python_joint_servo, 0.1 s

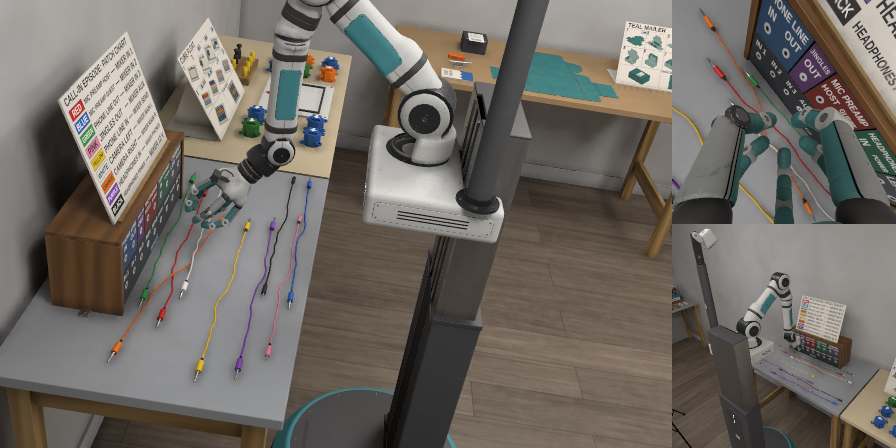R joints 7 43 135 -28 -44 109, 545 24 174, 66 25 -71, 13 -97 -22, 39, tips 0 -28 147, 26 -8 147, 16 22 147, -16 22 147, -26 -8 146. Torso joints 908. Camera 221 1493 1169, 0 -84 -55, -99 -8 13
arm.servo_j([0.122, 0.755, 2.362, -0.490, -0.764, 1.903])
arm.gripper.move(0.039)
arm.move_thumb(0.000, -0.028, 0.147)
arm.move_index(0.026, -0.008, 0.147)
arm.move_middle(0.016, 0.022, 0.147)
arm.move_ring(-0.016, 0.022, 0.147)
arm.move_little(-0.026, -0.008, 0.146)
torso.move(0.908)

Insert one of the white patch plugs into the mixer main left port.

arm.servo_j([0.145, 0.769, 2.344, -0.560, -0.761, 1.907])
arm.move_index(0.026, -0.008, 0.146)
